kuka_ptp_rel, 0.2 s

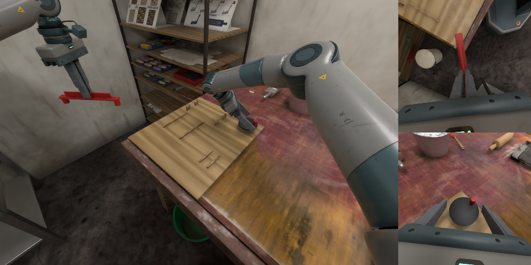R joints 104 5 -131 64 -86 98 -38, 729 -236 59, -2 -71 -70, -100 3 0, 104. L joints 111 49 -92 80 -79 106 -62, 651 401 240, 0 0 -100, -100 8 0, 5. Torso joints 605. Base. Head 0 42. Camera 140 2 516, 74 0 -67, 0 -100 0

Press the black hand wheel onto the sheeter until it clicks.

R: PTP_REL {A1 -0.57, A2 -0.21, A3 -0.82, A4 -0.23, A5 0.50, A6 -1.08, A7 0.27}
L: PTP_REL {A1 -0.01, A2 0.02, A3 0.00, A4 0.06, A5 0.00, A6 -0.02, A7 0.03}
L: GRIP(0.0)
